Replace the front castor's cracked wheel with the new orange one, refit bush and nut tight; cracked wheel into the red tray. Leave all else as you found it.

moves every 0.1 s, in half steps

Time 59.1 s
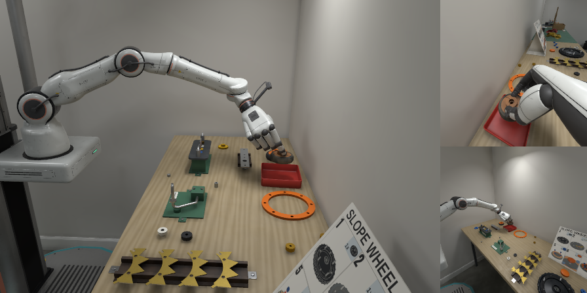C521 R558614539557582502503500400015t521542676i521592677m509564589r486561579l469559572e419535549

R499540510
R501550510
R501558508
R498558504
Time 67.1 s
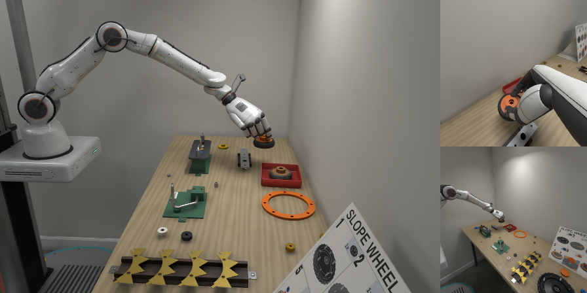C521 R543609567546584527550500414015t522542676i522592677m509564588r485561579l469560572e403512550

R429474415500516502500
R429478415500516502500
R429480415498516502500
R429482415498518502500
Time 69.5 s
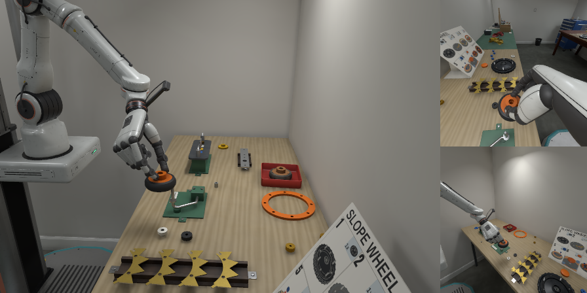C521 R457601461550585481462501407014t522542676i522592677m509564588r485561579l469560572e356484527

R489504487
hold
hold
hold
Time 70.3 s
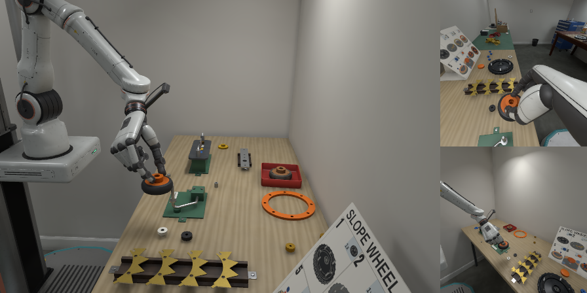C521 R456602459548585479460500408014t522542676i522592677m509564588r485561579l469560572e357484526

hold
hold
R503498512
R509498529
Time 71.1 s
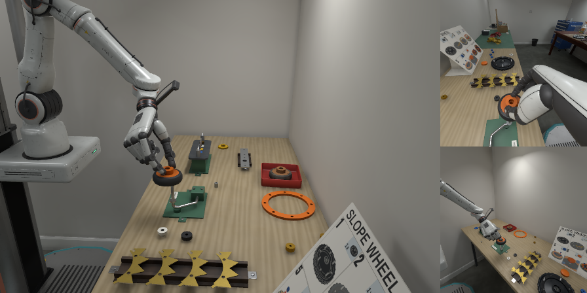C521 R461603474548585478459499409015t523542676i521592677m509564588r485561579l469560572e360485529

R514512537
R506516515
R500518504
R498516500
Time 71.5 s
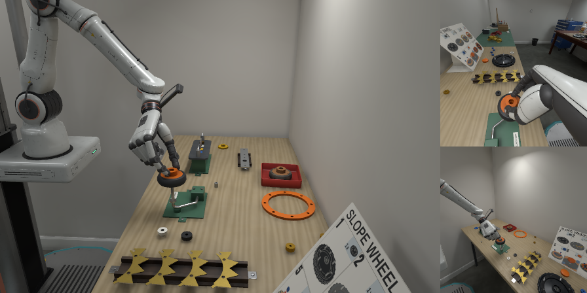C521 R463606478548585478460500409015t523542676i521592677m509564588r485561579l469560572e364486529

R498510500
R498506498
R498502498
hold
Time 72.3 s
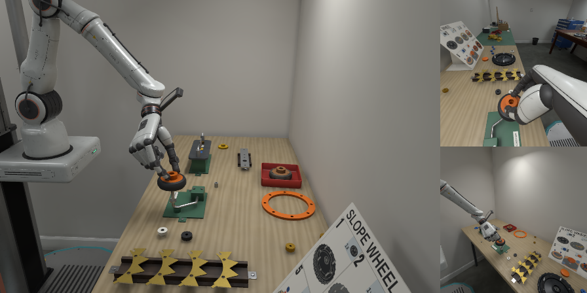C521 R463609478548585479460500408015t523542676i521592677m509564588r485561579l469560572e366486529

R500508498
hold
R498500500
hold
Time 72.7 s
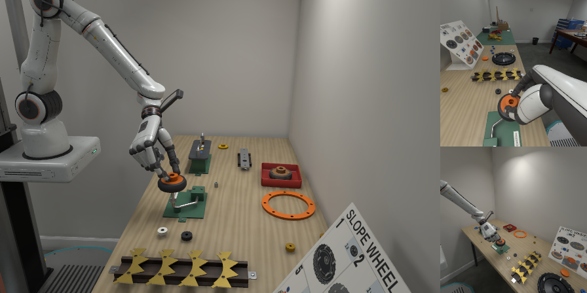C521 R463610478548585479460500408015t523542676i521592677m509564588r485561579l469560572e367487529

hold
R498508500
R498520500
R498532500
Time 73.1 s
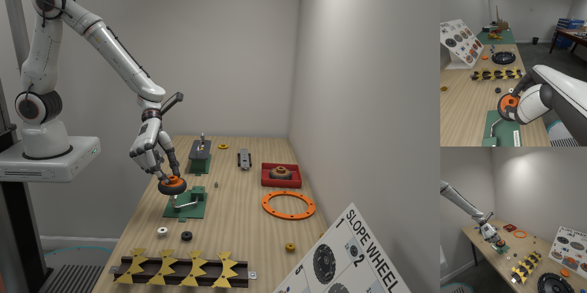C521 R463613478548585479460500408015t523542676i521592677m509564588r485561579l469560572e369487529

R498538500
R498538500
R500530500t502525492
R498518500
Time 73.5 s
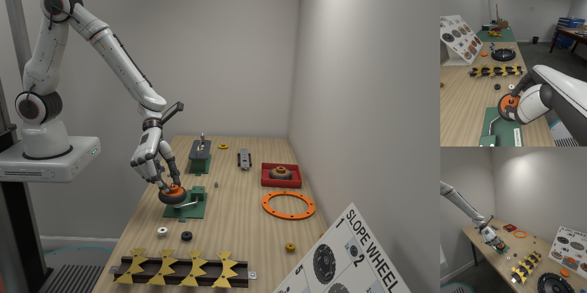C521 R463621478548585479460500408014t523542676i521592677m509564588r485561579l469560572e375490529

R498510500
R498504500
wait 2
Rt501512497i502487497
Rt499500500i500499500l500500501
Rt500499500i500501500l500500501
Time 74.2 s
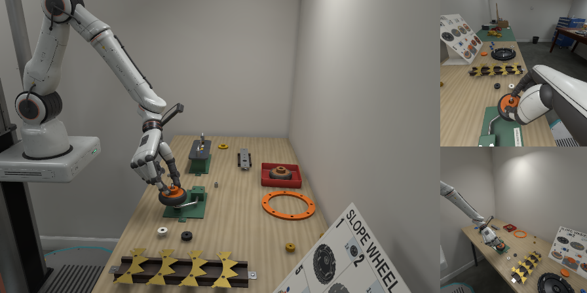C521 R463622478548585479460500408016t523541676i521593678m509564588r485561579l468560572e376490528

R498498500t500499500i500501500l501500500
R498494500t500498500i500501500l501500499
R498486500t500498500i500502500
R496468500t499490500i500509500m500498506r501497504l501497503
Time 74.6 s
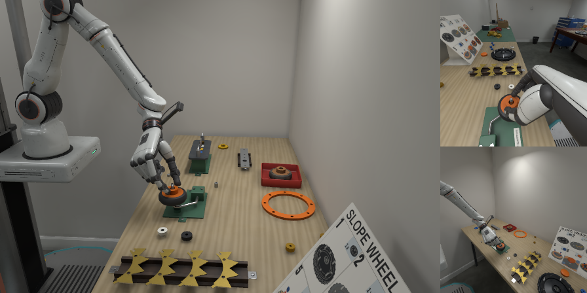C521 R463620478548585479460500408020t523538676i521596678m509564589r485561579l468560572e375490529

R496452500t499485500i500515500m500497510r500498504l500498504
R494440501t499487500i500512500m500498512r500498509l500499506
R492440501m500500509r500499506l501499504
R492454503m500501506r500500503l502497505
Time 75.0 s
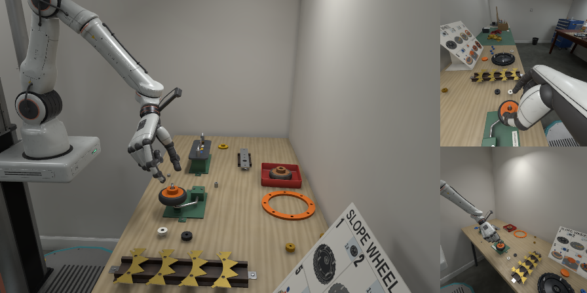C521 R462608478548585479460500408040t522524676i521610678m509561603r486558588l469557578e365486529

R496468502t500499500r500500503l501498505
R498484500m500500502l501499505
Rr500500503l501500503
Rr500500503l501500502
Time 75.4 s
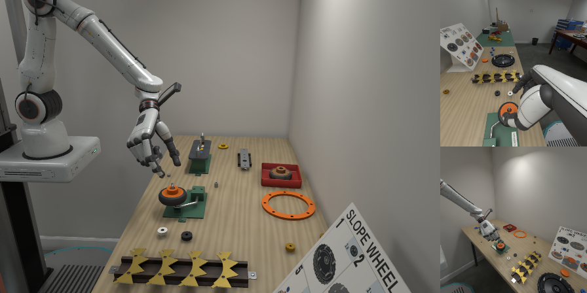C521 R461605478548585479460500408041t522523676i521610678m509562605r486558591l470555584e362485530

Rr500499502
Rt500499500
Rt500495501i501506501m499500506
Rt499484503i504518503m498502529
Rt500472501i507526502m498531559r500500501
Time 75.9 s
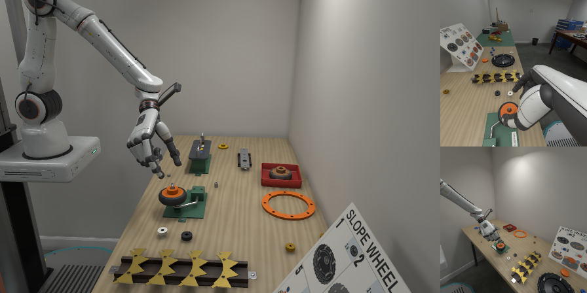C521 R461605478548585479460500408052t521516678i523619680m508560617r486557593l470555585e362485530

Rt501473498i507527498m499577561
Rt500479496m501572537
Ri506510497
Rm502521500
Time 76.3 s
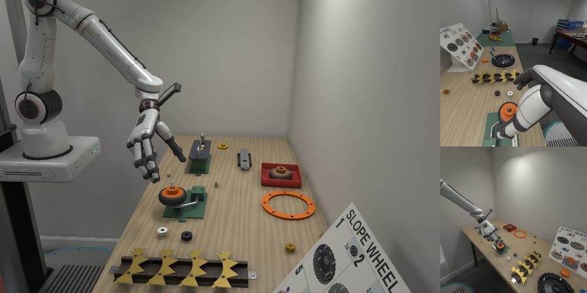C521 R461605478548585479460500408133t521486675i531646678m508637678r486557594l470555585e362485530

Rt500498500
hold
R499496494t500512502i500491501m500492500
R499490486502502504500t500517501i500485501m500488500
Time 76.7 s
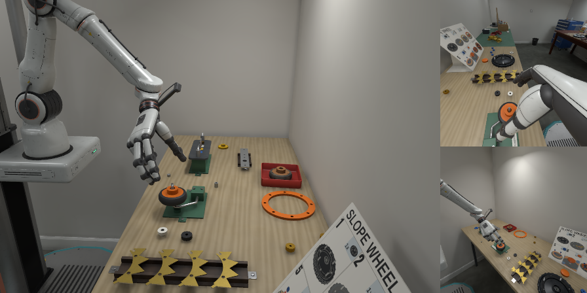C521 R461605478548585479460500408136t521488676i534645677m509646678r486557594l470555585e362485530

R499488470507506511500t500514501i500486501m500488500
R501490448510510517500t500510500i500488500m500489500
R502502427510514523500t500511500i500488500m500488500
R503518415513516527500t500511500i500489500m500488500
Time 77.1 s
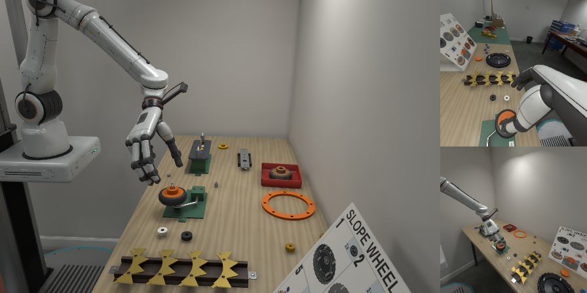C521 R461604468536591482454501411100t521506677i534626678m509629678r486557594l470555585e367487526

R503538413517516530500t500510500i500488500m500488500
R502558423517512530500t500510500i500488500m500488500
R503574437517510530500t500509500i500488500m500488500
R503578455515508527500t500509500i500488500m500488500
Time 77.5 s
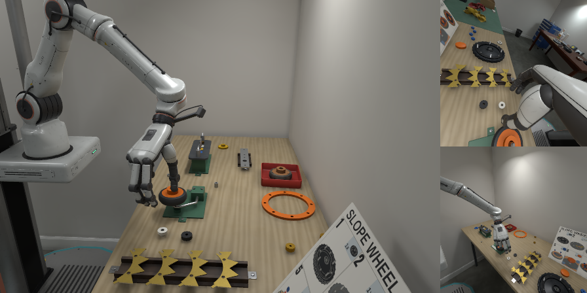C521 R461614453515598491446501416075t521518677i534612678m509615678r486557594l470555585e385496516

R503568472512504521500t500509500i500495500m500488500
R501546486507502513500t500509500i500495500m500495500
R499526494505500508500t500499500i500499500
Rt501507499i500493499m500495499r500500498l500501499
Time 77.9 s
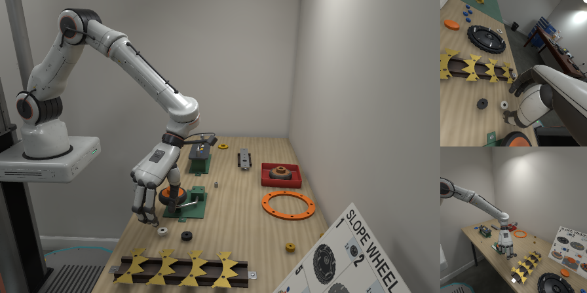C521 R461628448500600500443500418054t521528677i534603678m509604678r486557594l470555585e396505509

Rt500501500i500498500m500498500r500499500l500501500
Rt500506499i500498499m500498499
Rt501517497i499493499m500492498r500500497l500500498
R498504500t500501500i500501500m500500501r500501500l500499500
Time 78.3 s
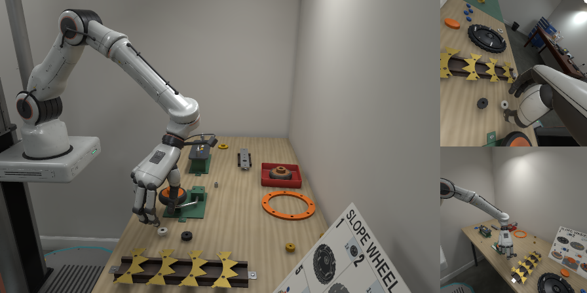C521 R461628448500600500443500418041t522536676i533598677m509599677r486557593l470556584e396505509

R498518500m500503501
R498534500m500505501r500500502
R498544502
R498542502
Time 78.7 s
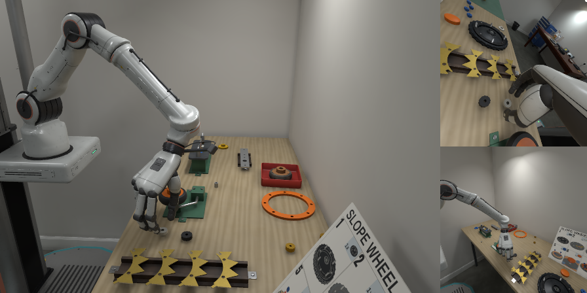C521 R461635448500600500443500418047t521532676i534600678m509601678r486557593l469555584e398508508

R498528500
R498512500
R498502500
hold
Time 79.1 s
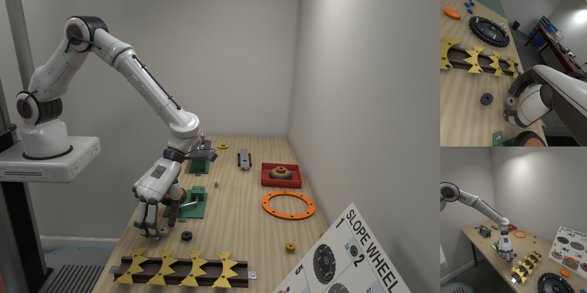C521 R461639448500600500443500418047t521532676i534600678m509601678r486557594l469555584e400510508

hold
R498500500t500505500i500496500m500495500
Rt500511500i500491500m500490500
Rt500512500i500489500m500488500
Rt500511500i500489500m500488500
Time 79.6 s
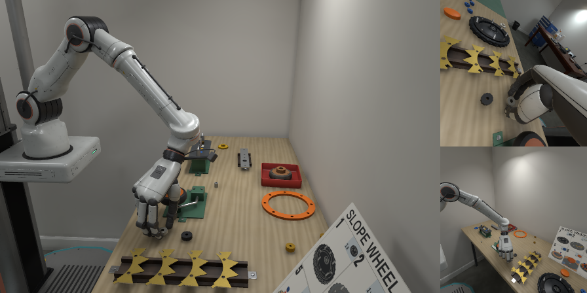C521 R461639448500600500443500418025t521543677i534590678m509590678r486557594l469555584e400510508

Rt500503500i500497500m500499500
Rt500503499i500499500m500499499r500500499l501501499
Rt501507498i499498499m500497498r500500496l501501497
Rt501507498r500500496l501501496
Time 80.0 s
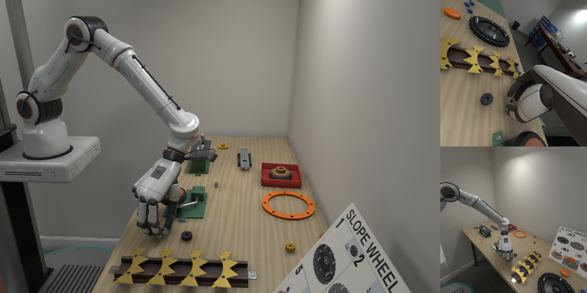C521 R461639448500600500443500418020t522546676i534588678m509588677r486557591l470556582e400510508

Rt500504499m500497499r500500496l501501496
Rt500505498i500496499m500497499r500500496l501501496
Rr500501496
Rt500506498r500501496l500501497
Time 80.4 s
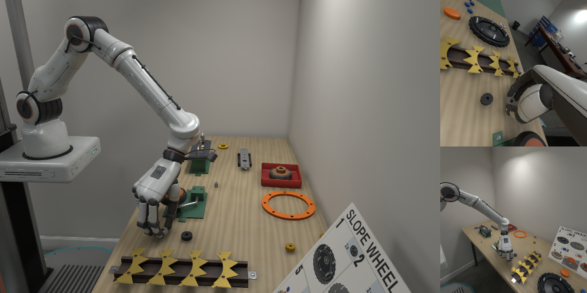C521 R461639448500600500443500418019t522546676i534588678m509587677r486558586l470557578e400510508

R498492502t500506499m500497499r500501496l500501497
R498484502r500501496l500501497
R498468502t500507499m500496499r499501496l500501497
R498452504500496500500r499501497
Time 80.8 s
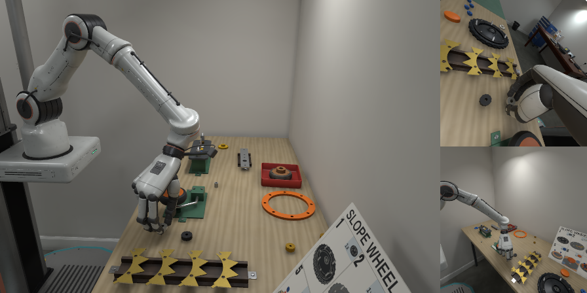C521 R461635448500600500443500418019t522546676i534587678m509587677r486559581l469559574e399509508

R499432510500490500500t500508498i499496499r499502498l500501498
R500418520498486500500m499496499
R502410536498480500500t500509498i499495499m499495499r500502499
R504414554500476500500m500495498
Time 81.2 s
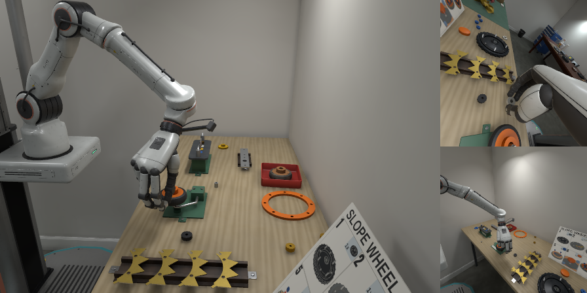C521 R461620453500600499452500412019t521547676i534587678m508587678r486560580l469559572e390500514

R506430574500472500500t501510498m500495498
R507450586500468500500
R507474586500470502500
R506492576502474502500
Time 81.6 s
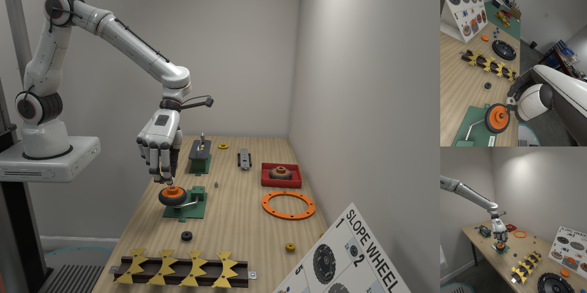C521 R463608471500600499475499403019t522547677i534587678m509586678r486561579l469559572e380492523

R504506554502480500500
R501508532502486500500
R499506514
R498502504
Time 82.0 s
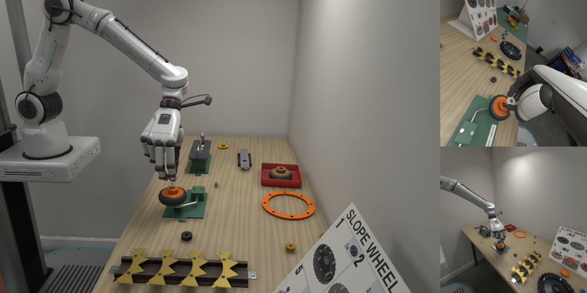C521 R464610478500600499483499401019t522547677i534587678m509586678r486561579l469559572e377491525

hold
hold
R498502498
R500508498
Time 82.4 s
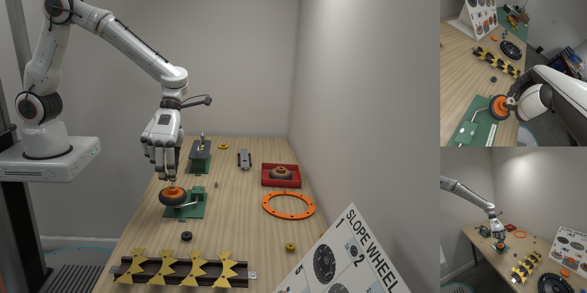C521 R464610478500600500483500401019t522547677i534587678m509586678r486561579l469559572e377491525

R500512498
R498512500
R498510500
R498508500
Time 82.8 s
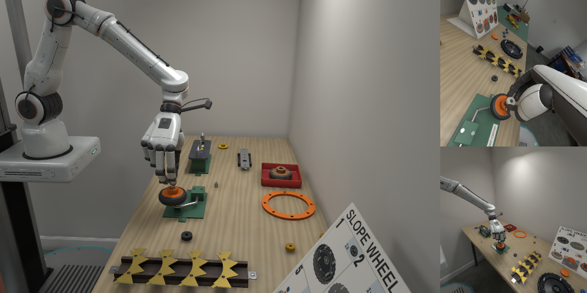C521 R464613478500600500483500401019t522547677i534587678m509586678r486561579l469559572e379492525

hold
R498500500
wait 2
R498506500
R498512500
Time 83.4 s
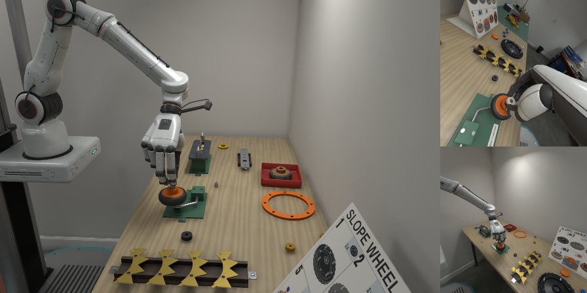C521 R464614478500600500483500401019t522547677i534587678m509586678r486561579l469559572e380492525

R498516500
R498518498
R498518498t500510497
R498514500
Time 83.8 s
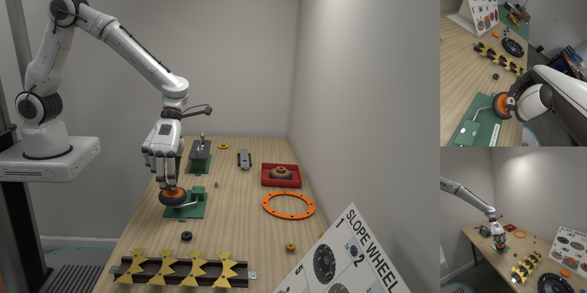C521 R464618477500600500483500401018t522547677i534587678m509586678r486561579l469559572e382493524

hold
hold
hold
Rt500505499i500497500m500498500
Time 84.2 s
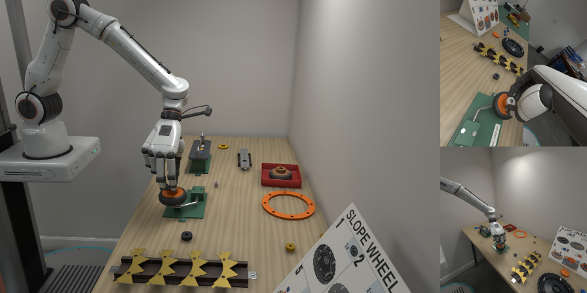C521 R464618477500600500483500401018t522546676i534587678m509586677r486561579l469559572e382493524

R498502500t500501500i500500501m500500501
Rt500499500i500501500m500501500
Rt500499500i500502499m500502500
R498498500t500498499i500503499m500503500
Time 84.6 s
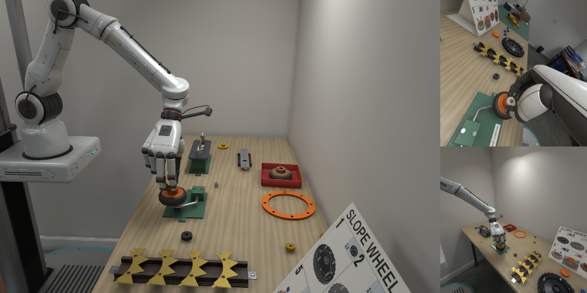C521 R464619477500600500483500401022t522544677i534589678m508587677r486561579l469559572e382493524

R498490500t500498500i500503500m500504501
R498476498t500492500i500508501m500511501r500500504l501498504
R500464496500496498500t500488500i500512500m500513500r500498505l500498504
R503458486500490498500m500510500r500497510l501497508
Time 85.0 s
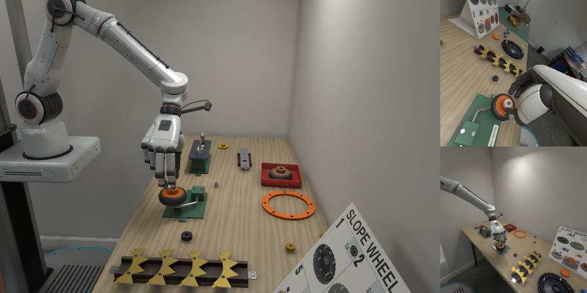C521 R464613477501600500485500401044t522534677i534599678m509600677r486559584l469557576e379492525

R507462473500482500500l500499505
R516472458500474500500t500498500r500500505l500500504
R520482446500468500500r500500503l500500502
R522496437500464500500r500500503l501500502
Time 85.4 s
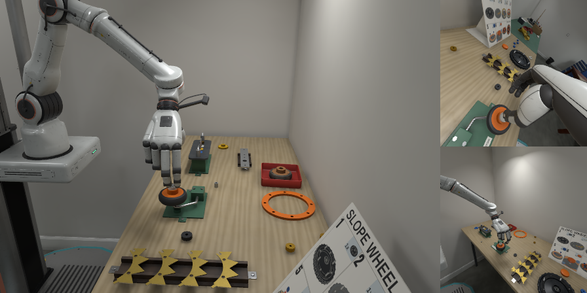C521 R468608467500600500506500400050t521531676i534602678m509602677r486558591l469556582e375490523

R523506433498462500500l501500502
R524516437498462498500r500499502l501500502
R522524441498462496500
R518532446500462498500l500499501
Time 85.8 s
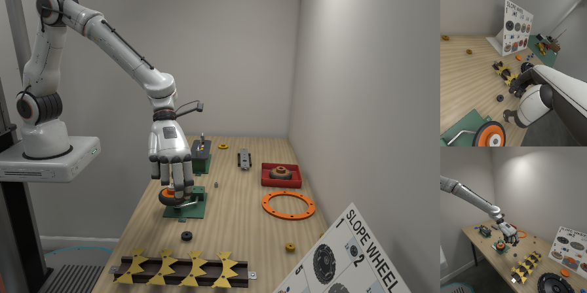C521 R473613454499600500535501406050t521531676i534602678m509602677r486557594l470556584e377492517

R517538452500460498500l500499501
R514544462498462496500
R511550469498462496500
R506550477500466498500
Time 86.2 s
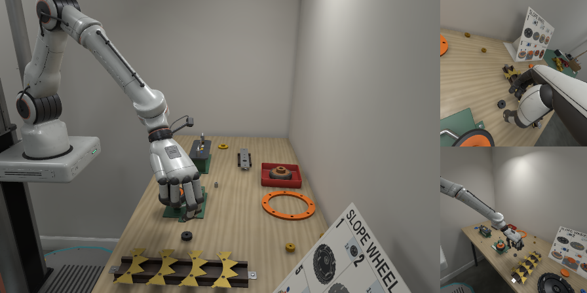C521 R477623446499600500560501420050t521531676i534602678m509602677r486557594l470555585e380495510

R505542485500470498500
R501530494500478496500
R500520496500486496500
R498508498
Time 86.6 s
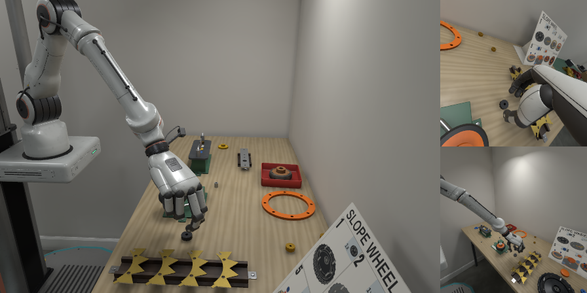C521 R477629444500600500571500429050t521531676i534602678m509602677r486557594l470555585e383498505

hold
hold
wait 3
R498498502
hold
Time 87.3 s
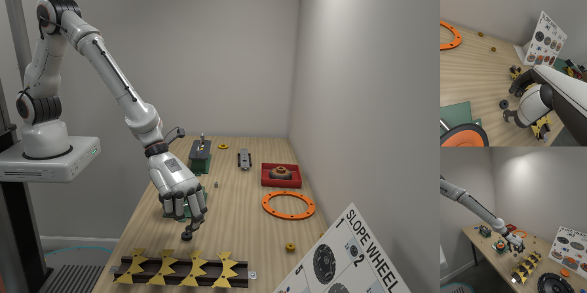C521 R477629444501600500571500429050t521531676i534602678m509602677r486557594l470555585e383498505

R496498502
hold
R498498502
R498500502
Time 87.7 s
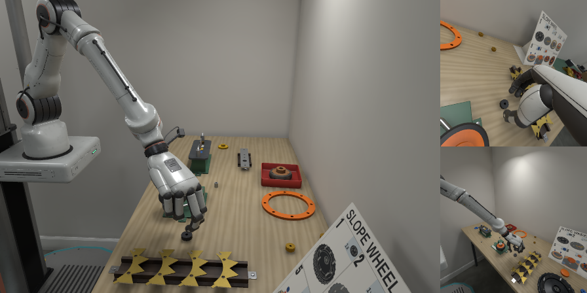C521 R477629444501600500571500429050t521531676i534602678m509602677r486557594l470555585e382498505

R500512502
R500528502500500502500
R500540504
R500544504
